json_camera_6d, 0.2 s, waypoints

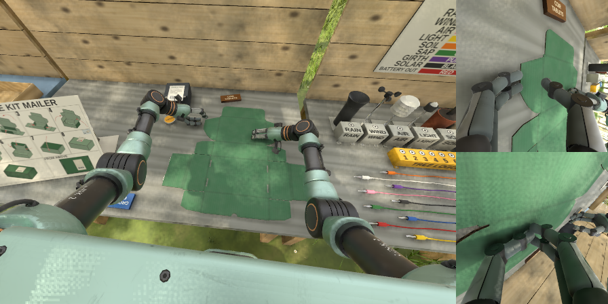R 123 -73 821, -68 0 73, -72 -14 -68, 0, tips 0 -5 143, 12 5 146, -12 2 146. L -124 -156 846, 67 13 73, 73 -31 -61, 30, tips 0 24 145, 12 -23 147, -12 -23 147. Base. Head 7 56. Camera 660, 0 -56 -83
{"right": {"position": [0.123, -0.073, 0.821], "rotation": [-0.100, 0.991, -0.092, -0.723, -0.136, -0.678], "gripper": 0.000, "thumb": [0.000, -0.005, 0.143], "index": [0.012, 0.005, 0.146], "middle": [-0.012, 0.002, 0.146]}, "left": {"position": [-0.124, -0.156, 0.846], "rotation": [-0.152, -0.941, 0.301, 0.728, -0.313, -0.610], "gripper": 0.030, "thumb": [0.000, 0.024, 0.145], "index": [0.012, -0.023, 0.147], "middle": [-0.012, -0.023, 0.147]}, "base": [0.000, 0.000, 0.000], "head": [0.120, 0.980]}

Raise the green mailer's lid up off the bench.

{"right": {"position": [0.122, -0.066, 0.830], "rotation": [-0.097, 0.990, -0.098, -0.728, -0.138, -0.672], "gripper": 0.000, "thumb": [0.000, -0.003, 0.143], "index": [0.012, -0.001, 0.144], "middle": [-0.012, -0.002, 0.144]}, "left": {"position": [-0.119, -0.148, 0.858], "rotation": [-0.152, -0.941, 0.303, 0.728, -0.314, -0.609], "gripper": 0.029, "thumb": [0.000, 0.024, 0.145], "index": [0.012, -0.023, 0.147], "middle": [-0.012, -0.024, 0.147]}, "base": [0.000, 0.000, 0.000], "head": [0.118, 0.980]}
